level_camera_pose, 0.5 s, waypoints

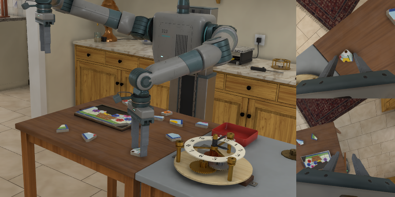R -453 324 1767, 0 100 0, -51 0 86, 53. L -10 586 1297, 0 100 0, -42 0 91, 66. Base. Camera 607, 1 29 96, 100 -4 0
R387581692500600500449500586053 L498647574500600500458500591066 B500500500

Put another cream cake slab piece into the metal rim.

L498647574500600500458500591050
